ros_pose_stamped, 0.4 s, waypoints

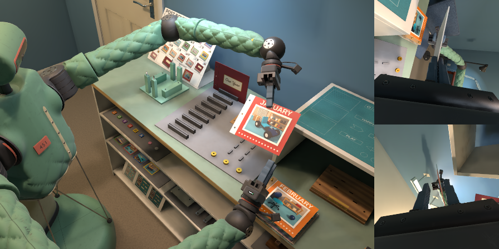R 958 -28 1013, 36 74 57, 31 48 -82, 31. L 934 155 1112, 6 -85 -53, -32 -52 79, 1. Base. Camera 822 -704 1758, -14 73 -67, 98 20 1
right_pose: {position: {x: 0.9582, y: -0.0278, z: 1.0129}, orientation: {x: -0.457, y: 0.089, z: -0.226, w: 0.856}}
right_gripper: {position: 0.0308}
left_pose: {position: {x: 0.9344, y: 0.1546, z: 1.1115}, orientation: {x: 0.866, y: -0.126, z: 0.104, w: 0.473}}
left_gripper: {position: 0.0010}
base: {forward: 0.0000, left: 0.0000, turn_left: 0.000}

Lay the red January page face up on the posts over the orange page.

right_pose: {position: {x: 0.9564, y: -0.0274, z: 1.0141}, orientation: {x: -0.456, y: 0.089, z: -0.226, w: 0.857}}
left_pose: {position: {x: 0.9458, y: 0.1452, z: 1.1113}, orientation: {x: 0.857, y: -0.120, z: 0.102, w: 0.491}}
left_gripper: {position: 0.0000}
base: {forward: 0.0004, left: 0.0003, turn_left: 0.000}
